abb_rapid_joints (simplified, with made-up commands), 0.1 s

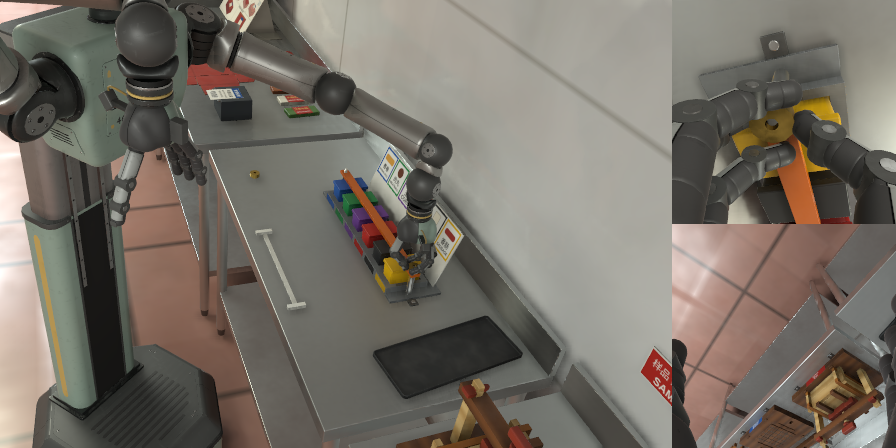R joints -14 146 35 102 -84 54 41, 455 -311 548, 0 0 -100, 0 100 0, 126, tips 0 -75 145, 23 74 147, 0 74 147, -23 74 147. L joints 70 29 -69 46 -82 -22 133, 664 322 98, 5 3 -100, -85 -53 -6, 22, tips 0 13 143, 23 1 140, 0 -27 149, -23 2 140. Torso joints 820. Base. Camera 1033 -917 1101, -35 74 -58, 86 49 11
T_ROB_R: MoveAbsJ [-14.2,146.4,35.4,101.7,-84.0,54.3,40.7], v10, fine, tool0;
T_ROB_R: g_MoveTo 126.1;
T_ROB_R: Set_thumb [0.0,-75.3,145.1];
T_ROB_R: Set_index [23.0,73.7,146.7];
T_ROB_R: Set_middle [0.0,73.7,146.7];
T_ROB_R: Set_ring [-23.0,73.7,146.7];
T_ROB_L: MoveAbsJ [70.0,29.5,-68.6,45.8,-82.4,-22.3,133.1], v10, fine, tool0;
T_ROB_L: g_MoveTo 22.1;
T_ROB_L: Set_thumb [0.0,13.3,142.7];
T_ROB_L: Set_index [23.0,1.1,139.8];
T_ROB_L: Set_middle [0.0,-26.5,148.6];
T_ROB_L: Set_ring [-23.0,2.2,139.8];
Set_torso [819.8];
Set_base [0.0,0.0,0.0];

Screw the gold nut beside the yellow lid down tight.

T_ROB_R: MoveAbsJ [-14.3,146.4,35.4,101.7,-83.9,54.3,40.8], v10, fine, tool0;
T_ROB_R: Set_index [23.0,73.6,146.8];
T_ROB_R: Set_middle [0.0,73.6,146.8];
T_ROB_R: Set_ring [-23.0,73.6,146.8];
T_ROB_L: MoveAbsJ [72.1,30.4,-74.5,46.9,-80.6,-17.0,126.2], v300, fine, tool0;
T_ROB_L: g_MoveTo 6.7;
T_ROB_L: Set_thumb [0.0,-12.7,128.7];
T_ROB_L: Set_index [23.0,1.4,139.7];
T_ROB_L: Set_middle [0.0,10.6,133.9];
T_ROB_L: Set_ring [-23.0,2.6,139.7];
